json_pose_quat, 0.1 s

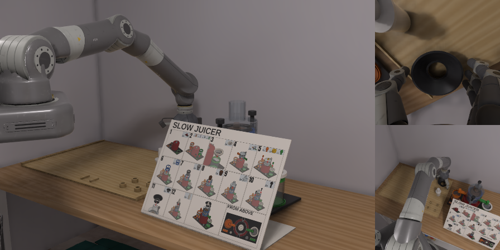R 620 447 47, 0 -1 -100, 7 100 -1, 136, tips 0 -80 176, 30 79 178, 0 79 178, -30 79 178. Base. Camera 63 -1300 595, 30 93 -22, 95 -31 -2
{"arm": {"position": [0.620, 0.447, 0.047], "rotation": [0.000, -0.037, -0.999, 0.004], "gripper": 0.136, "thumb": [0.000, -0.080, 0.176], "index": [0.030, 0.079, 0.178], "middle": [0.000, 0.079, 0.178], "ring": [-0.030, 0.079, 0.178]}, "base": [0.000, 0.000, 0.000]}

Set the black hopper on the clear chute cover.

{"arm": {"position": [0.620, 0.447, 0.041], "rotation": [0.000, -0.037, -0.999, 0.000], "thumb": [0.000, -0.081, 0.176]}}
